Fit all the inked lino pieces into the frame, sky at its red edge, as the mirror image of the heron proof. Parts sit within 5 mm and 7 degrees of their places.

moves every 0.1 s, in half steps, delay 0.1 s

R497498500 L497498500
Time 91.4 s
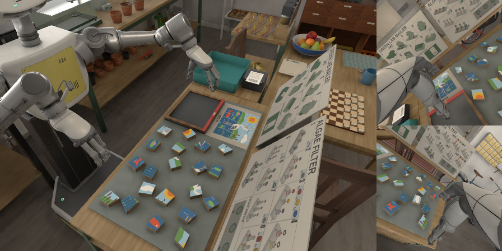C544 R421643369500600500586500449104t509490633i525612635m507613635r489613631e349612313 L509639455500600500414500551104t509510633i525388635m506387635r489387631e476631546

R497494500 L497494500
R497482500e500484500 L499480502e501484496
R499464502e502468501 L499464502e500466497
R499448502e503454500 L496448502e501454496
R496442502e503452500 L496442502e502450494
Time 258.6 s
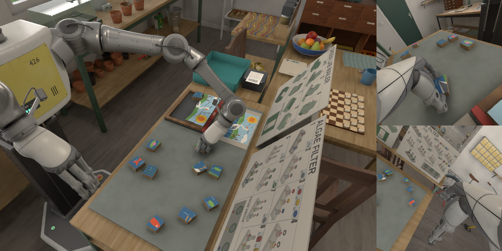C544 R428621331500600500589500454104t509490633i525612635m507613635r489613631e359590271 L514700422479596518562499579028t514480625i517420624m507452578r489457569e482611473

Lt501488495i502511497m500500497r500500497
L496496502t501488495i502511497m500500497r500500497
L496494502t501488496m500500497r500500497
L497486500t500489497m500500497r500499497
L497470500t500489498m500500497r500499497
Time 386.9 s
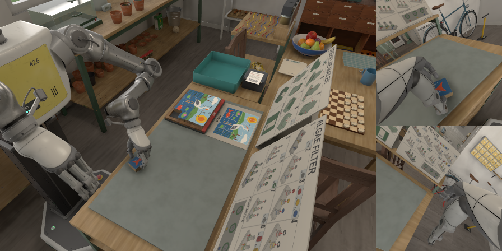C544 R428621330500600500589500454104t509490633i525612635m507613635r489613631e360591271 L444698397481596480428500569035t514485626i516413628m507453580r489457571e446662513

L499514502
L499504502
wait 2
Lt501496496i500503496
Lt502493496i501507496
Lt502490497i501509497
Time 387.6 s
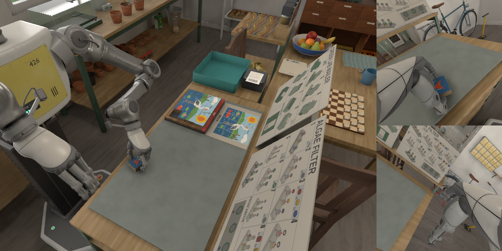C544 R428621331500600500589500454104t509490633i525612635m507613635r489613631e360591271 L444700397481596480428500569030t514482623i516417625m507453580r489457571e445663513

Lt501492499i501510499
Lt499500503i500503500r500500499
Lt500495502i501507498m500500497r500500497
Lt500490500i502510496
Lt500488499i501510497m500500496r500500497
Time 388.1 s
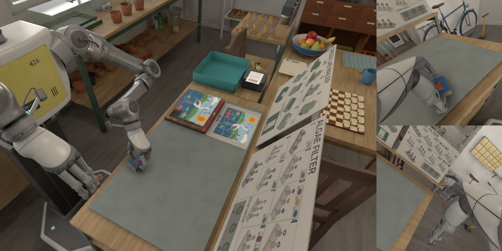C544 R428621331500600500589500454104t509490633i525612635m507613635r489613631e360591271 L444700397481596480428500569028t514481625i517420624m507453578r489456569e445662513

Lt501487494i501512496m500500497r500500497
Lt501487495m500500497r500500497
L499496502t501487495m500500497r500500497
L497492500t501488497m500500497r500499497
L498480499t501488498m500500497r500499497
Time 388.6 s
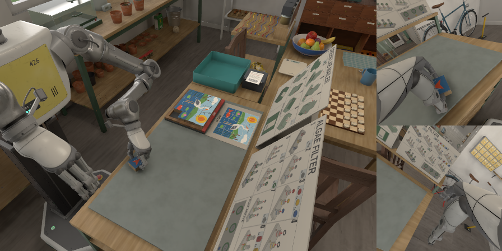C544 R428621331500600500589500454104t509490633i525612635m507613635r489613631e360591271 L444700397481596480428500569027t515480623i517420624m507453574r489456565e445662513

L500460500t501488498m500500497r500499497
L499454504t501488498m500500497r500499497e528474495
L501464508t501488498m500500497e524472499
L499472502500504500500t501488498m500499498r500499499e552440497
L497476503t501488498m500499498r500499499e604362486
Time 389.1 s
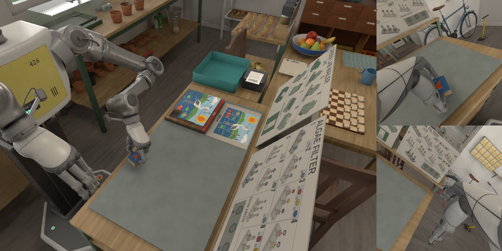C544 R428621331500600500589500454104t509490633i525612635m507613635r489613631e360591271 L444691398481596480428500570027t515480623i517420624m507453569r489455561e452655512

L510480522t501488498e625288483
L527484549502498501500t501488498i502511497e591280501
L532486567t501488498e540320524
L536490581t501488498e494374553
L541494590t501488498e462414578
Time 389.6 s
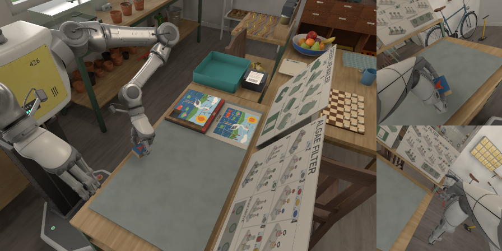C544 R428621330500600500589500454104t509490633i525612635m507613635r489613631e360591271 L450688409481596480428500569028t515480623i517420624m507452568r489454560e469611516

L545498596t500488498e445432590
L546500594t501488498e443436583
L546500591t501488498
L544500590t501488498
L544498590t501488498
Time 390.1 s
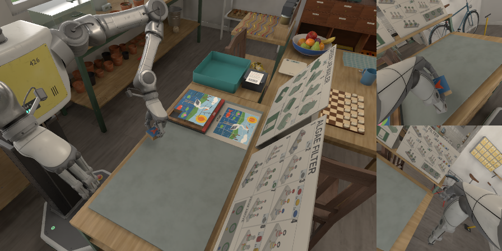C544 R428621331500600500589500454104t509490633i525612635m507613635r489613631e359591271 L462687433481596480428500569028t515480623i517420624m507452567r489454560e454595537

L543498592t501488498
L543500592501494498500t501488498
L543500592503488500500t501488498
L543500592503480500500t501488498
L543500589501474498500t501488498
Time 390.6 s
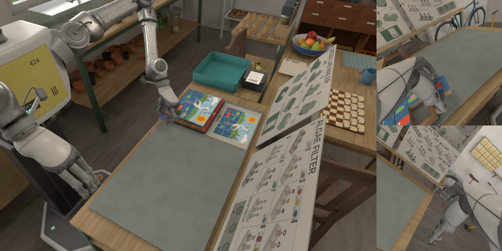C544 R428621331500600500589500454104t509490633i525612635m507613635r489613631e360591271 L474687457483596480423499564028t515480623i517420624m507452567r489454560e439585547

L533502575501472498500t501488498
L523504559501476498500t501488498
L516506540501482498500
L509506523500488500500
L504506511
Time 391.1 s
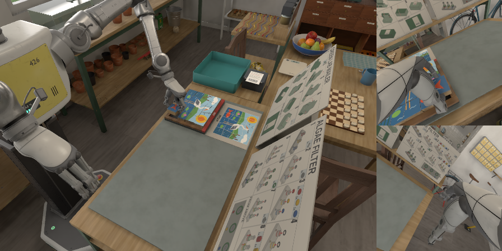C544 R428621331500600500589500454104t509490633i525612635m507613635r489613631e360591271 L481689471487597478412500548028t515480623i517420624m507452567r489454560e434582550

L499504504
hold
hold
hold
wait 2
L497500500498498496500
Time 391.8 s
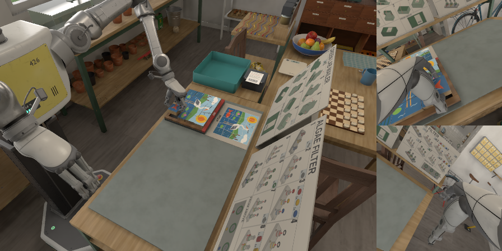C544 R428621331500600500589500454104t509490633i525612635m507613635r489613631e360591271 L481690471487597477412500547028t515480623i517420624m507452567r489454560e434582550

L494506500495498496500
L493510502495498496500
L495510503497498497500
L497510503
L499510502498500499500
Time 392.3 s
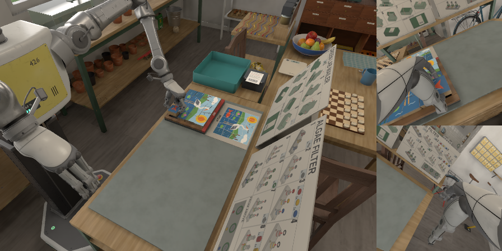C544 R428621331500600500589500454104t509490633i525612635m507613635r489613631e360591271 L481692471491596475411503546028t515480623i517420624m507452567r489454560e434585551

L502508501497500497500
L503506503497500495500
L502506504495500490500
L496506505491500482500
L492508506489500475500e483530514
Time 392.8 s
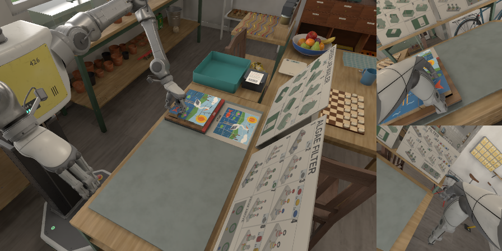C544 R428621331500600500589500454104t509490633i525612635m507613635r489613631e360591271 L482695472498596471412512545028t515480623i517420624m507452567r489454560e433589552

L489510504486500473500e472546521
L489508504488500477500e468546522
Le478532513
L497500500498500496500
hold
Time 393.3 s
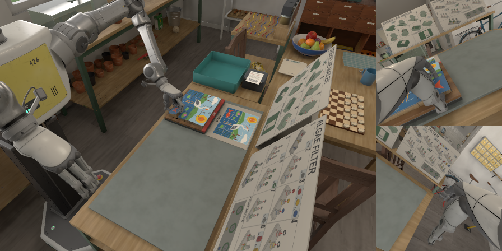C544 R428621331500600500589500454104t509490633i525612635m507613635r489613631e360591271 L481696472512592464415529544027t515479622i517419624m507452567r489454560e427596556

L498502499
Lt501494499i501507498
L498502499t500499500i500501500
L501502498t500501500i500499500
hold
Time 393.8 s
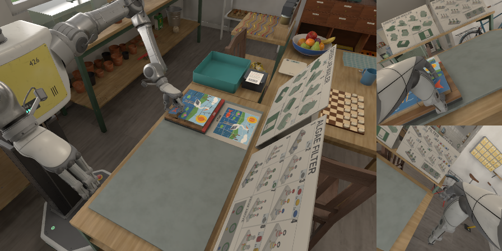C544 R428621331500600500589500454104t509490633i525612635m507613635r489613631e360591271 L481696472512592464415529544028t515480622i517418624m507452567r489454560e427596556

L501498498t500501501
L501494498t500502501i500499500
L500488497t499504503i500496503
L497482497t499504503
L493470499t499503503m500501502r500501502e494478500
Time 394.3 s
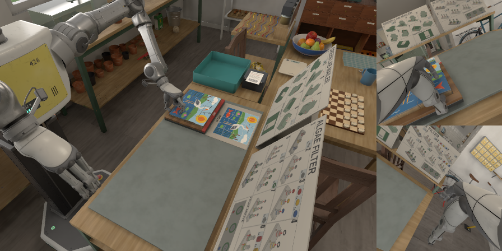C544 R428621331500600500589500454104t509490633i525612635m507613635r489613631e360591271 L482694472512592463415529544035t514484624i517414626m507452567r489454560e427594556

L486456501t500501501m500501506r500501505e487462502
L480450502i499501500m500501509r500501506e487452500
L477456499m500501508r500501506e488458498
L479464497m500500506r500501506e487468500
L477466499m500500504r500501505e484472500
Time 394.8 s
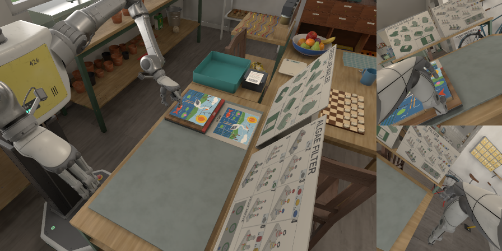C544 R428621331500600500589500454104t509490633i525612635m507613635r489613631e360591271 L478683472512592464415529544035t514485625i516414627m507454577r489456568e425583555

L472468499r500501503e476478506
L467468498e459494518
L466466500e436514532
L465464501e422530536
L457460501e403546540
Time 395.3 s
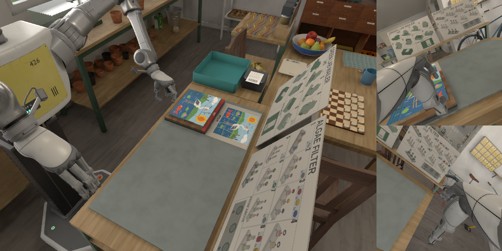C544 R428621331500600500589500454104t509490633i525612635m507613635r489613631e360591271 L471677472512592464415528544035t514485625i516414627m507453580r489457571e416581559

L449460498e384562541
L453466497e397562528
L466478497e428546517
L481488497e464522509
L493496499e489510501
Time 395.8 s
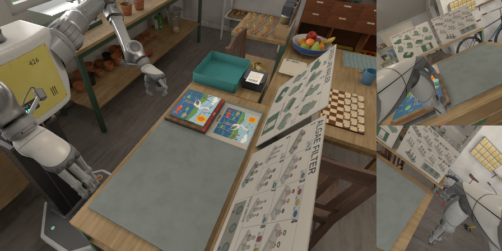C544 R427621331500600500589500454104t509490633i525612635m507613635r489613631e360591271 L461669471512592463415529544035t514485625i516414627m507453580r489457571e390594568

Le497504500
hold
hold
hold
hold
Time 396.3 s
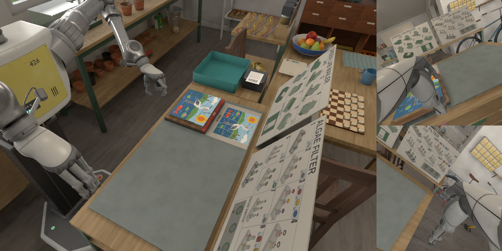C544 R428621331500600500589500454104t509490633i525612635m507613635r489613631e360591271 L461669471512592463415529544035t514485625i516414627m507453580r489457571e389595568

hold
hold
L498498499
hold
hold
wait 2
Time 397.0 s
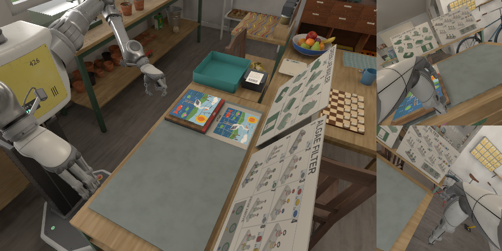C544 R428621331500600500589500454104t509490633i525612635m507613635r489613631e360591271 L461669471512592463415529544035t514485625i516414627m507453580r489457571e390595568

hold
hold
hold
hold
hold
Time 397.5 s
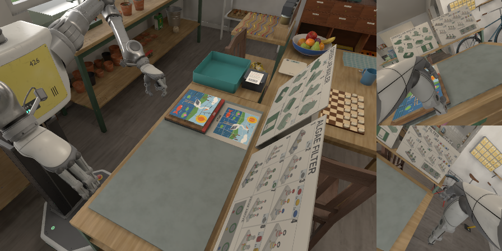C544 R428621331500600500589500454104t509490633i525612635m507613635r489613631e360591271 L461669471512592463415529544035t514485625i516414627m507453580r489457571e390595568

done
